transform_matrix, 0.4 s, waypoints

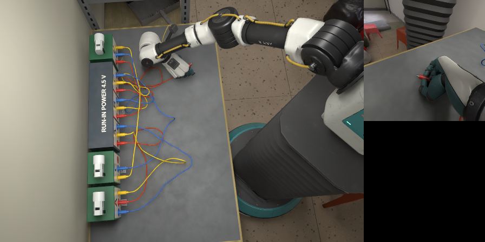R 65 -561 -4, -47 4 -88, 8 100 1, 0, tips 18 36 105, 19 56 107, 7 43 71, -10 40 63, -21 39 57. Base. Camera 484 -182 1094, -20 -20 -96, -71 71 0
matrix: -0.881 0.080 -0.467 0.065 0.068 0.997 0.043 -0.561 0.469 0.006 -0.883 -0.004; gripper: 0.000; thumb: 0.018 0.036 0.105; index: 0.019 0.056 0.107; middle: 0.007 0.043 0.071; ring: -0.010 0.040 0.063; little: -0.021 0.039 0.057
base: 0.000 0.000 0.000

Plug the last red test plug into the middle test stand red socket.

matrix: -0.862 0.154 -0.483 0.074 0.162 0.987 0.025 -0.554 0.480 -0.057 -0.875 0.032; thumb: 0.020 0.051 0.096; index: 0.022 0.041 0.097; middle: 0.007 0.043 0.066; ring: -0.010 0.040 0.059; little: -0.021 0.039 0.053
